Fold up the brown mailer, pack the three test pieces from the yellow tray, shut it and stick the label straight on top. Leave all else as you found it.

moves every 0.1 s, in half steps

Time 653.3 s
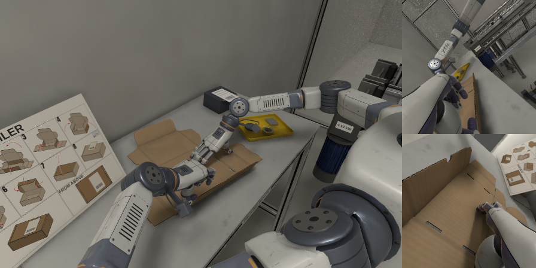C535 R525671445499600502424501435096t515463606i521631606m505633604r488631604l469625583e619603458 L510643382530591529434541438020t516478607i516428610m506457573r490460565l479461558e466605276

Lt500502499i499496500m500500501r500500501l500500501
Ri500498502m498496506 Lt500508500i499491500m500500502l500500502
Rm497496507 Lr500500502l500500502
Ri500497503m497495508 Li500497498
Rm497494509
Rm497493509 L492504503
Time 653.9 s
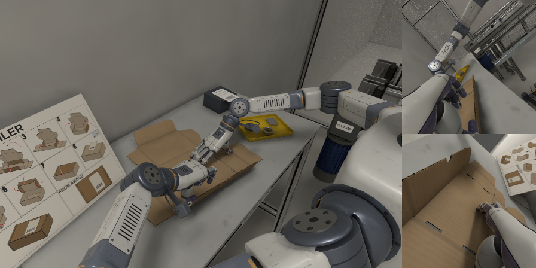C535 R525671445499600501424500435096t515463606i521631606m505634605r488631604l469625583e620604458 L510643382531591529434542438028t516483607i516423608m506456574r490460566l478461559e466606276

Ri500497502m497491509 L489504506
Rt500501501 L488506507
Rm497489509
Ri500497502m497488509
Rm497487509
Rm497486509
Rt500501502m497485509 L495502504502502499500
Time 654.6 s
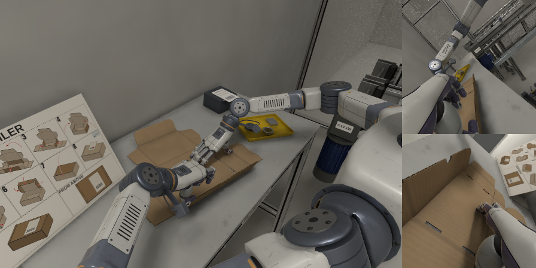C535 R525671445498600501424499435096t515463605i521630607m504635606r488631604l469625583e620604458 L509643383531591529434542438028t516483607i516423608m506456574r490460566l478461559e466606276

Rm497484510 L501510502509516488500
Rt499502502 L507522500518530477500
Rm498483510 L512540496516528475500
Rm498482510 L512552496511518484500
L504558499
